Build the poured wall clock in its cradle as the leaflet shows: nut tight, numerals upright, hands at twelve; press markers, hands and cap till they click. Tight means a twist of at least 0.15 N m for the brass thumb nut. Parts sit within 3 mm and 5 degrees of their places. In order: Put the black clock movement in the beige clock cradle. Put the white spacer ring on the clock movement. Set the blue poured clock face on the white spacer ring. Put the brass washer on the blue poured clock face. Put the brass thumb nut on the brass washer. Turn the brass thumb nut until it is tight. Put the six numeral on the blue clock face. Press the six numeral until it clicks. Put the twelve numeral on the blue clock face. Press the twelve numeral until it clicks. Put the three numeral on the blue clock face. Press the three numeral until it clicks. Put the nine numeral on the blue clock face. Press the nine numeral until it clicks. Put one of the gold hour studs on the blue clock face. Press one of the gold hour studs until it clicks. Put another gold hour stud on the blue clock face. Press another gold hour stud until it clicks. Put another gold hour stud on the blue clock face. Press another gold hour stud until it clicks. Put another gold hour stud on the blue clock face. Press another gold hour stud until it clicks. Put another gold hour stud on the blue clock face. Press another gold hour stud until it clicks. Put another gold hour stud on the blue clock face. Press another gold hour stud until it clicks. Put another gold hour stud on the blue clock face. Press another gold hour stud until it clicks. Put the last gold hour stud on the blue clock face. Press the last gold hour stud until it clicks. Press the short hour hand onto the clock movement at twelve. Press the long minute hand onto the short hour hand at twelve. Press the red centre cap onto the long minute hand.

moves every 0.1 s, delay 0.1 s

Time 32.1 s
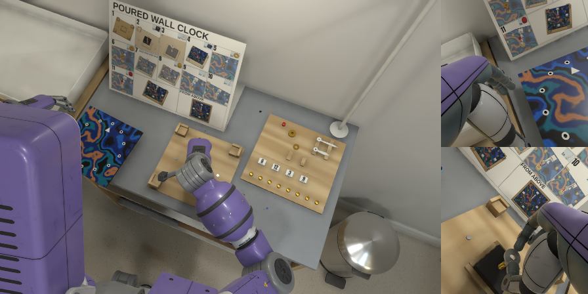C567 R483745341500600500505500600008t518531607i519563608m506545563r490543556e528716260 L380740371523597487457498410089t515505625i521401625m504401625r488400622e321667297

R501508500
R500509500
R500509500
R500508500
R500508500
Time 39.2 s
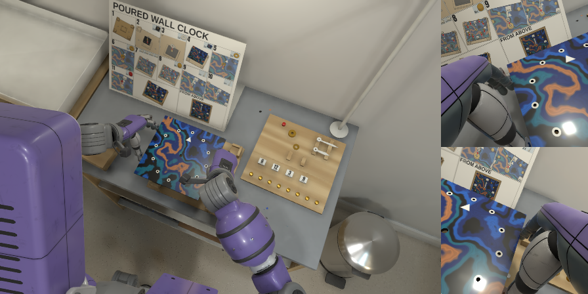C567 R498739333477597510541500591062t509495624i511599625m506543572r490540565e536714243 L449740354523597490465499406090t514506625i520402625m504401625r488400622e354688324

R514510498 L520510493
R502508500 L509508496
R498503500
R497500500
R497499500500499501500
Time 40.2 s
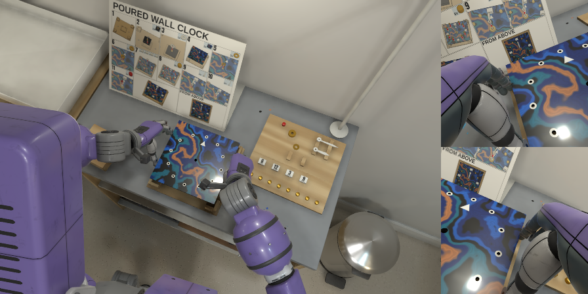C567 R506743332477597510539500592062t510494624i512599625m506543572r490540565e541710237 L458743352524597490467499406090t511506625i518401625m504401625r488400622e363692326

R496505500 L503505499
R497507501 L503507498
R497508501 L503508497
R497507500 L503507498500501500500
R496504500
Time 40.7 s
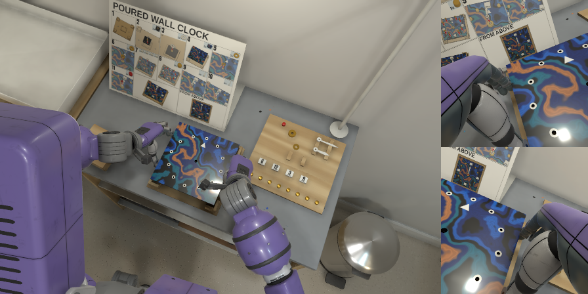C567 R506746332476597509540501592062t510494624i512599625m506543572r490540565e540711236 L458746352523597489466498406090t511506624i518401625m504401625r488400622e363694325

hold
hold
R497501501501499501500 L503500498
R497502501 L503501497
R497503500501499501500 L503502497501501500500
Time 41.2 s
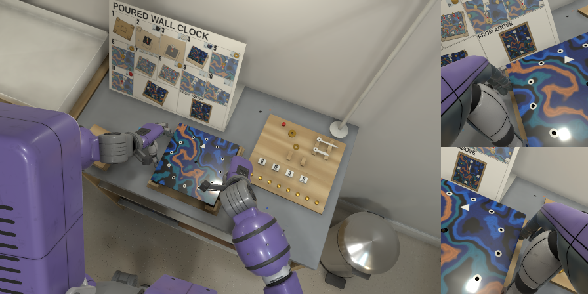C567 R506748332476597510540501592062t510494624i512599625m506543572r490540565e539712236 L458748352523597490466498406090t511506624i518401625m504401625r488400622e363694325

R496503500 L503502498
R497503500502500501500 L503501498501501500500
R497503501 L503501498501501500500
R497502501501499501500 L503501498501501500500
R496502502501499501500 L502501499501501500500
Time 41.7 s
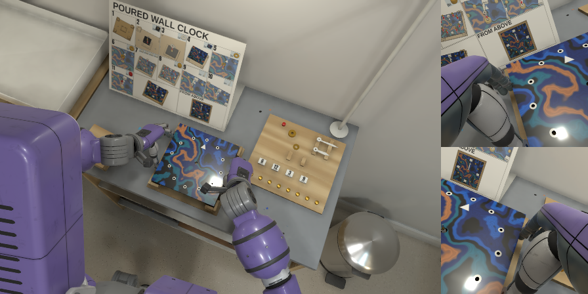C567 R506749332476596512540499592062t510494624i512599625m506543572r490540565e539712234 L458749352522597492466499406090t511506624i518401625m504401625r488400622e364695325

R496503501 L502501498
R496503501e501499500 L503502498
R497502500 L504502498
R499500500 L505501497
R498499500500499500500 L504502497500501498500
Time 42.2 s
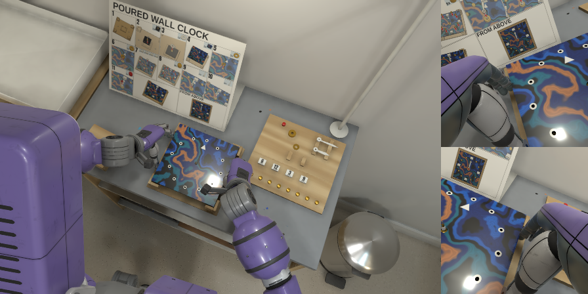C567 R506751332475596512540499592062t510494624i512599625m506543572r490540565e539712234 L458750352522597492466500406090t511506624i518401625m504401625r488400622e364696324

R497499500500499499500 L503503497500501497500
R496499500 L502502497
R495499499 L501501496499501499500
R495500499499500500500 L502501497
R496502500498500501500 L502502498498501500500
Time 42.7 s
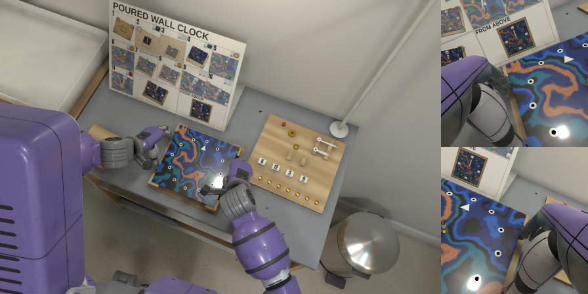C567 R506751331477597512539498592062t510494624i512599625m506543572r490540565e539712234 L458751352524597492466500406090t511506625i518401625m504401625r488400622e363697323

R496503501 L503503499
R497503502 L503503499499501500500
R497501501500499501500
hold
R497500501
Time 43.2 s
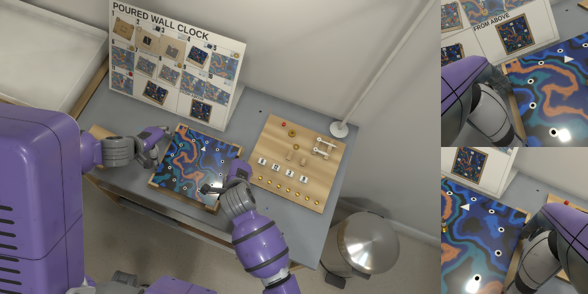C567 R506752331476597510539500592062t510495624i512599625m506543572r490540565e539712235 L458753352523597490466498406090t511506624i518401625m504401625r488400622e364697324

hold
Li502501501
R499500500i503500500m500500501 L501500499i502500501
R502499499500499500500t505498500i503502500m500500502r500500501 L499500500500501499500t504502500i502498501m500498500r500498500
R504499498t504497500i502503500 L496499501t504503500i502497500m500497500r500497500
R506497498 L493497503i502498500
R508491497t502497500i501502500r500500501 L492492503i502499500
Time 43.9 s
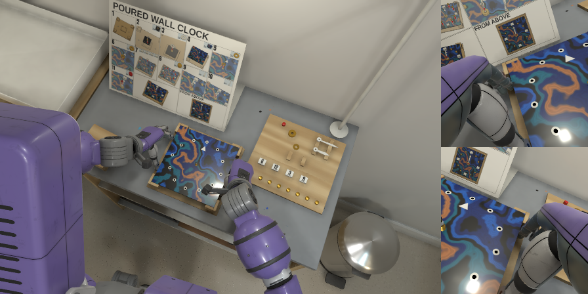C567 R507752331476597510539500592064t514493624i514601625m506543574r490540565e540711234 L457752352524597490466499406093t514507624i520399626m504399626r487398622e362696323

R507487497 L493488503i501500500e493490503
R504491498t501500500 L496491502
Rt500501500
hold
Rt499500500
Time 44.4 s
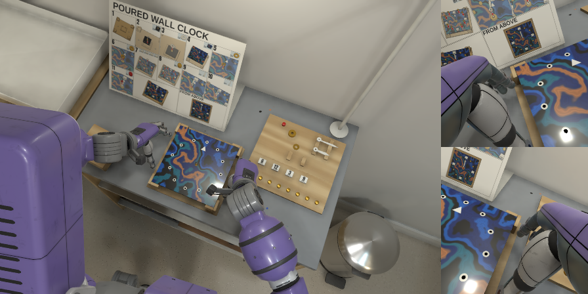C567 R510748330476597510539500592066t516492624i515603625m506543574r490540566e542709233 L455749353524597490465499406096t515509624i521398625m504398625r487397622e360693324

R501498501500501500500t499504501i499495501 L500498500
R509488505499507499500t500510501i500489501 L499488500503505499500
R518480510498514498500t500512499i500486497 L498477501506510499500
R523485513497518498500t500509497i500489494 L496474503508513498500
R524494514496519498500t500508492i500490487 L494476505508515498500
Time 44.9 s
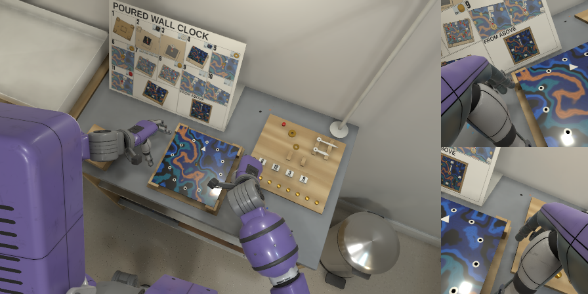C567 R514744332478597511548501588052t515501625i515591625m506543574r490540566e542709236 L454744353524597492459503409096t515509624i521398625m504398625r487397622e357691324

R524499514496518498500t501511485i501489485 L491478506509517498500
R524500513497518497500t501510485i501490489 L490481507509517498500
R524500513497518497500t501510490i501490495 L490485507509516498500
R523500513496518498500t500509496i500495499 L492489506509516498500e485483496
R524500514496519498500t500501498i500501499r500500499 L492490506509516497500
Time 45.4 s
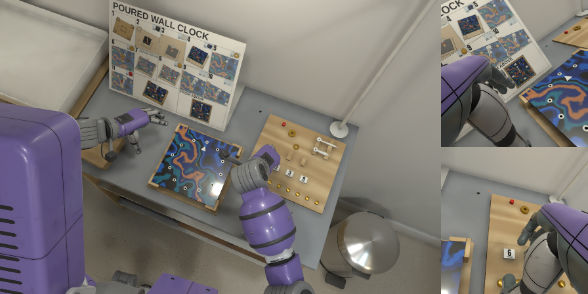C567 R527742339485598511575504566027t516516608i516574608m506543574r490540566e538712247 L450732357526596501434519427096t515509624i521398625m504398625r488397622e348682322

R524500514497518497500t500501499i500498500r501500500 L492490506509516497500
R524500514497518497500t500502500r501500500 L492491505509517498500
R524500514497518497500r500500501 L493491505509517498500
R522500513497517498500t500503500r499500500 L494491504508515498500
R521500512497516498500t500500499i500499499 L493492505508514498500
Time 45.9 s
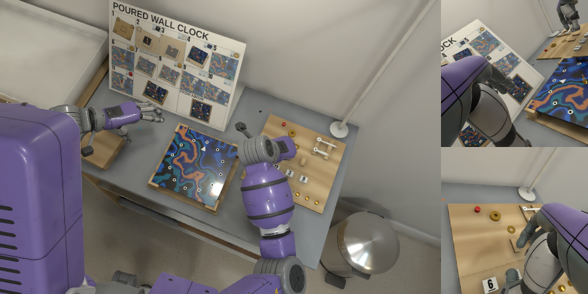C567 R541742347492599508593504536020t516522607i517570608m506543574r491540566e533711261 L446727360532594509417533455096t515509624i521398625m504398625r488397622e342673321

R522499513497516498500m500500499r500500499e494489526 L495494504506510499500
R525500514497517497500i500499500m500500501 L498497502
R527506516497518497500m500500499
R528514517497518498500r500500499 L500500500500501500500
R522521513497515498500
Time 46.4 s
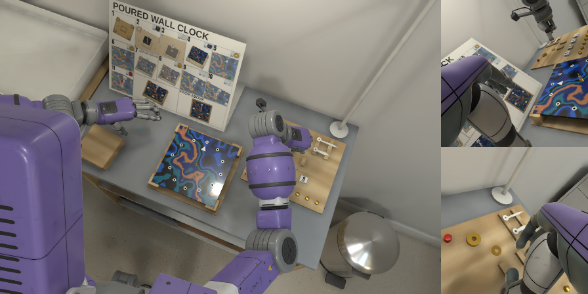C567 R554743354497600503600502505019t516522606i517569608m506543574r490540565e528705276 L444724362535593512412537470096t515509624i521398625m504398625r488397622e341666321

R512524507498512498500t500501501
R504519502499507498500
R501509500t500501500m500500499
Rm500500501r500500501
Rt501502500i500501500
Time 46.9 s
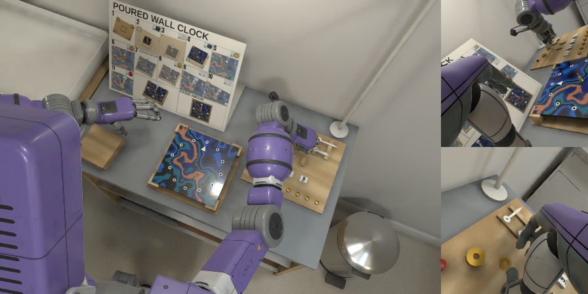C567 R560752357500600499599500487018t516523607i517568608m506544573r490540565e522700286 L444724362536593512412538471096t515509624i521398625m504398625r488397622e341666321

Rm500500502
R500506500
R500514500
R499517500
R500512500
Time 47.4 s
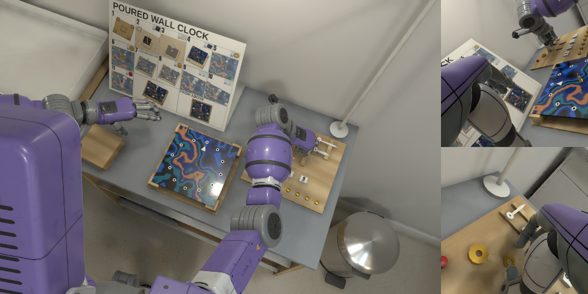C567 R560756357500600500599500487017t517525607i517569608m506543574r490540566e521701286 L444724362536593512412537471096t515509624i521398625m504398625r488397622e341666321

R500506499
R500502500
hold
hold
Rt500503500i500497501
Rt500509500i501491501
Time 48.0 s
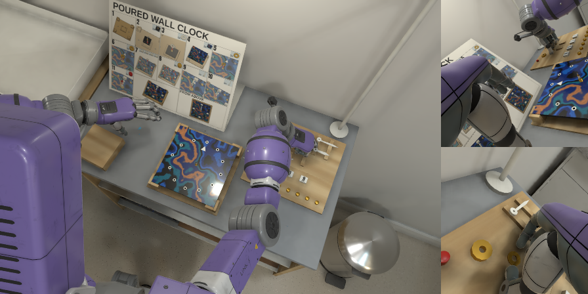C567 R561758357500600500599500487017t517525607i517569607m506543574r490540566e520701287 L444724362536593512412538471096t515509624i521398625m504398625r488397622e341666321

Rt500506500i500498500
Rt500502499i500497499m500500498r500500499
Rt500501498i500498498m500500497r500500497
Rm500500497
Ri500497499m500500497r500500497
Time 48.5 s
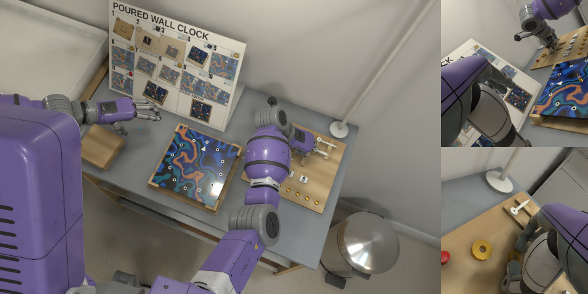C567 R560759357500600500599500487007t517531605i518564607m506544572r490540564e520701287 L444725362536593512412537471096t515509624i521398625m504398625r488397622e341666321

Rt500502500i500498500m500500497r500500497
R500499500i500498500m500500497
R500497500i500498500m500500497r500500497
R500494500t501502499i501497499m500500497
R500492500m500500497r500501498
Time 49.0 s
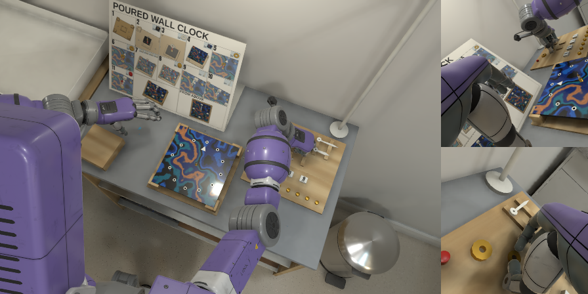C567 R560758357500600500599500487005t517532606i518562607m506544568r490540559e520701287 L444724362536593512412538471096t515509624i521398625m504398625r488397622e341666321

R501492499500501500500t500502500i500498500m500501499
R501495500m500500501r500501501
hold
Rt500502499
hold
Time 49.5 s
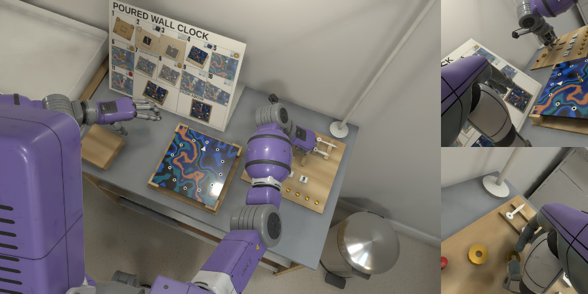C567 R561755357500600500599500486005t517532606i518562607m506544567r490542559e521701286 L444724362536593512412538471096t515509624i521398625m504398625r488397622e341666321

R499497500500499500500t500503499i500497499m500500501r500500501
R497484499500494500500m500501500r500500499
R493473498500490500500t501504498i501496498m500501499
R483471496500487500500m500501498e516506482
R473477494500485501500t501505498i501495498m500500497r500501498
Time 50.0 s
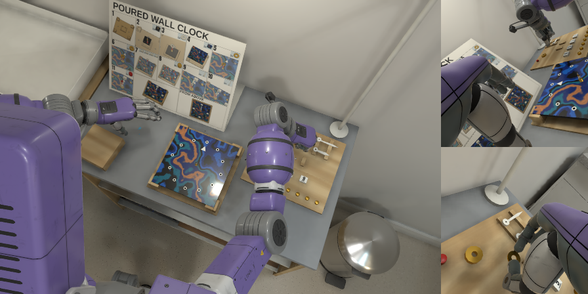C567 R558747357501600500600500496006t518533606i518562608m506545567r490542559e524702283 L444724362536593512412538471096t515509624i521398625m504398625r488397622e341666321

R468487493499484501500t500506497i501494497
R466495493499483501500t500507497i501493497m500500498r500501498
R468500493500483500500t500508496
R470500494500483500500t500509496i501492496
R471500495499482501500
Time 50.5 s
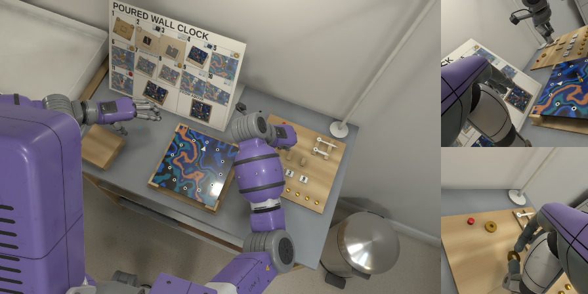C567 R541742353501600500596499527006t518533606i518562608m506545564r490543556e528708273 L444724362536593512412538471096t515509624i521398625m504398625r488397622e341666321

R471500495500482501500i502491496m500500499
R470501494500482501500t501508496i502492496
R470501493500481500500t500505498i501495498r500500499e505503488
R471500494500482500500e505501490
R471501494499482501500m500500501r500500501
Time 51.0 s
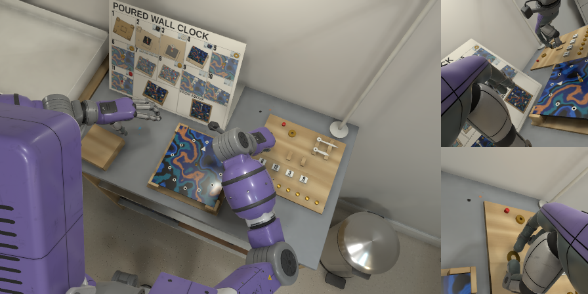C567 R525742350501600500581499559006t517533606i518562608m506545563r490543556e530711266 L444724362536593512412538471096t515509624i521398625m504398625r488397622e341666321

R471500494500482501500r500500501
R471500494500482500500t500504498i500496498
R470500494500482500500m500500501
R470500494500482501500
R472500494500482501500
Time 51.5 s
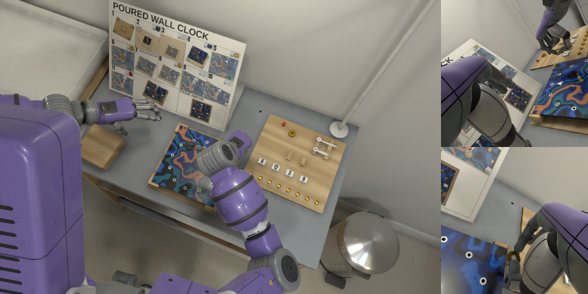C567 R509742347500600500557499582006t517533607i518562608m506545564r490543557e531713262 L444724362536593512412538471096t515509624i521398625m504398625r488397622e341666321

R471500494499482500500i501496498
R471500494500482500500
R470500495500481501500e502498500
R472501494500482500500e502498501
R472501494500483500500
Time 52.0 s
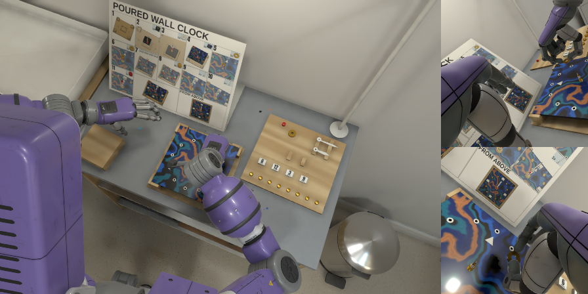C567 R493742343500600500525500597006t517533606i518562608m506545564r490543557e531713261 L444724362536593512412538471096t515509624i521398625m504398625r488397622e341666321

R475506495500485501500
R481509496500489501500
R490508498500494500500
R497503499500498500500
hold
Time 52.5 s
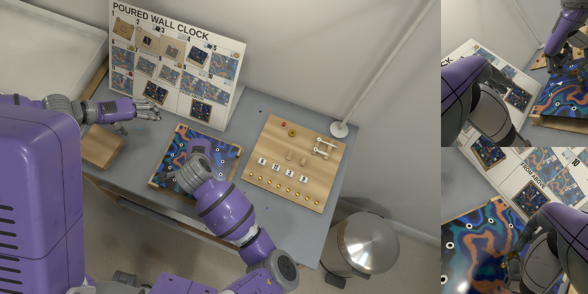C567 R483745341501600500505500600006t517533606i518562608m506545564r490543557e530714261 L444724362536593512412538471096t515509624i521398625m504398625r488397622e341666322

hold
R501501500
R501503500
R501507500
R500511500
R500511500
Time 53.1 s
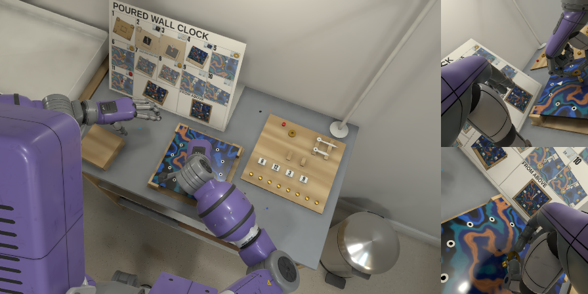C567 R483747341500600500505500600006t517533606i518562608m506545564r490543557e530714260 L444724362536593512412538471096t515509624i521398625m504398625r488397622e341666321

R500509500
R500509500
R500508500
R500505500
hold
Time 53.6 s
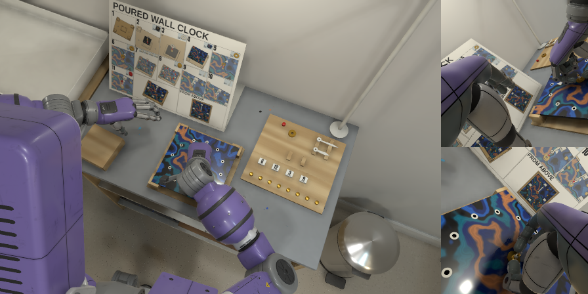C567 R483752341500600500505500600006t517533606i518562608m506545564r490543557e529716258 L444724362536593512412537471096t515509624i521398625m504398625r488397622e341666321

hold
hold
R500499500t500502499i500498499
Rt500499500i500499500
R500498500i500501500
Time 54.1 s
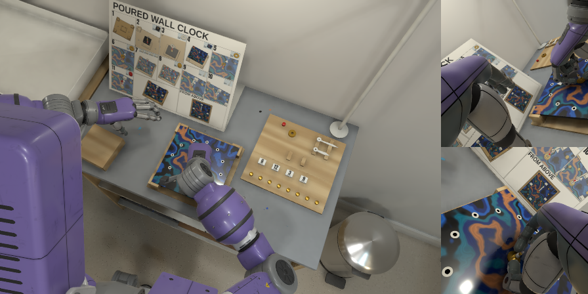C567 R483752341500600500505500600006t517533606i518562608m506545564r490543557e529716258 L444724362536593512412538471096t515509624i521398625m504398625r488397622e341666322

R500498500t500498500i500502500
R500498500t500497500i500504500m500500501r500500501
R500497500t500492501i499508500m500499505r500498505
R500492500m500500506r500499505
R500488500t500495500m500500506r500499505
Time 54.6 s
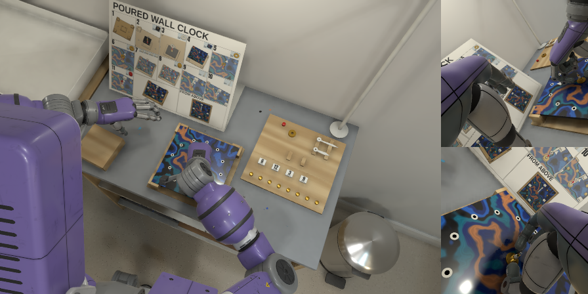C567 R483751341500600500505500600014t517527607i518568608m506544567r490542559e529716259 L444724362536593512412538471096t515509624i521398625m504398625r488397622e341666322

R500486500m500500505r500499505
R503487501
R516488506m500499502
R531489512499501500500m500500501
R541493516r500500501e518483498
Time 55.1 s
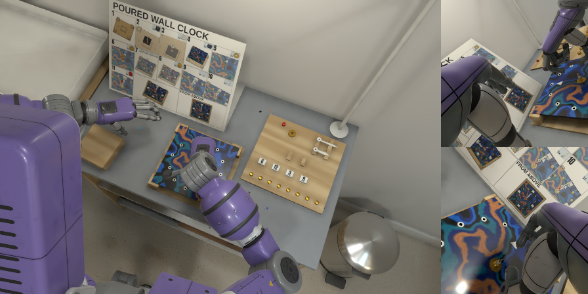C567 R488744343500600500505500600018t517524607i517570608m506543574r490540565e531713260 L444724362536593512412538471096t515509624i521398625m504398625r488397622e341666321

R546498517500502500500e518483496
R547500517
R546500517500501500500
R546500518500502500500
R546500518
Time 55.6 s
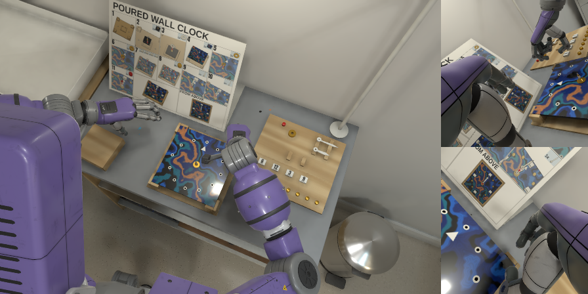C567 R513743352500600499508501600018t517524607i517570608m506544574r490540566e539705259 L444724362536593512412538471096t515509624i521398625m504398625r488397622e341666321

R546500517501502500500
R547500517
R546500517
R545500517500502500500
R546500517
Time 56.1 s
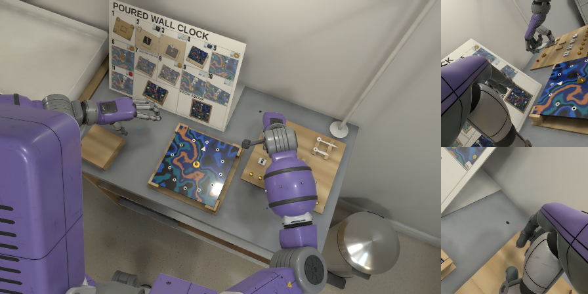C567 R538743362500600499511501599018t517524607i517570608m506544574r490540566e542700263 L444724362536593512412537471096t515509624i521398625m504398625r488397622e341666321

R544502517501502499500
R537509514
R528517511
R517523507500501500500
R507523503
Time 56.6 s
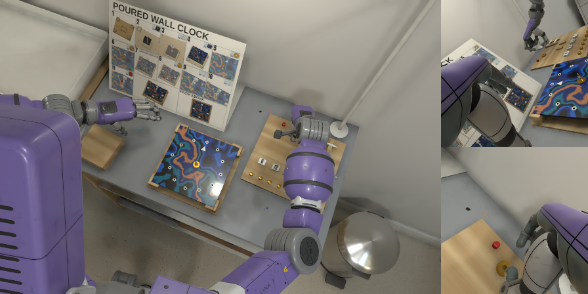C567 R558748369499600500513500599018t517524607i517570608m506544574r490540566e539695273 L444724362536593512412537471096t515509624i521398625m504398625r488397622e341666321

R502515500
R501505500
hold
hold
R499508500
R500515500
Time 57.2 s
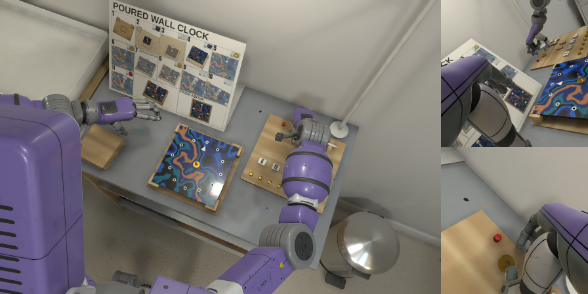C567 R559753370500600500514500599018t517524607i517570608m506544574r490540566e536696275 L444724362536593512412538471096t515509624i521398625m504398625r488397622e341666321

R500514500
R500508500
R500504500
R500502500
hold
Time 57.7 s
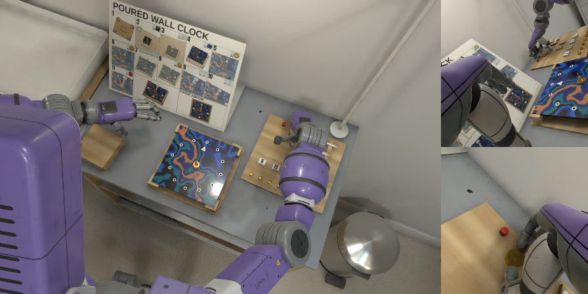C567 R559758370500600500514500599018t517524607i517570608m506544574r490540566e534697276 L444724362536593512412537471096t515509624i521398625m504398625r488397622e341666321

hold
Rt500505500i500495500
hold
hold
Ri500495500
Rt500502500i500495500
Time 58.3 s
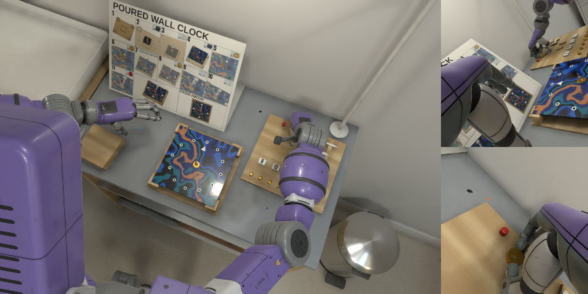C567 R559758370500600500514500599012t517528607i517566608m506544574r490540566e534698276 L444724362536593512412538471096t515509624i521398625m504398625r488397622e341666321

Rt500497500i500499500
Rt500502498i500497498m500500499r500500499
Rt501507496i502493496m500500497r500500497
Rt501511496i502490495
Rm500500497r500500497
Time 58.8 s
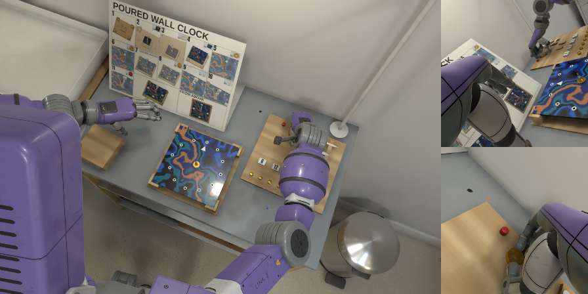C567 R559759369500600500514500599010t517529606i518563607m507544572r490540564e534698276 L444724362536593512412537471096t515509624i521398625m504398625r488397622e341666321

R500497500t501511496i501489495m500500497r500500497
R500494500m500500497
R500490500i502488495m500500497r500500497
R500486500m500500497
R497478499500494500500m500500497r500501497
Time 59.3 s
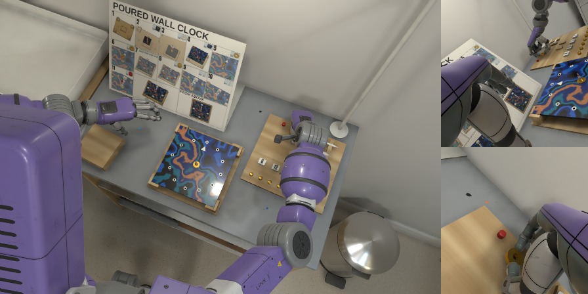C567 R559755370500600500514500599009t517529607i518563608m507544567r490541560e535697276 L444724362536593512412538471096t515509624i521398625m504398625r488397622e341666321

R490467496500482500500
R479468492500474500500m500500497r500501498
R468480488500470500500e510495490
R461491486500467500500m500501498r500501498
R463498486499466501500
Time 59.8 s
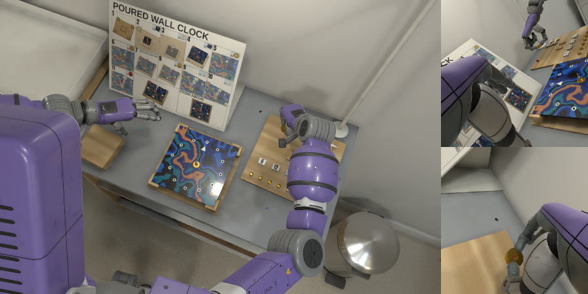C567 R548742366501600500474500596009t517529607i518563608m507544563r490542557e540694271 L444725362536593512412538471096t515509624i521398625m504398625r488397622e341666321

R465500487499465501500
R466500488500465501500
R466500488500465501500
R465501487499464501500
R466500487499465500500
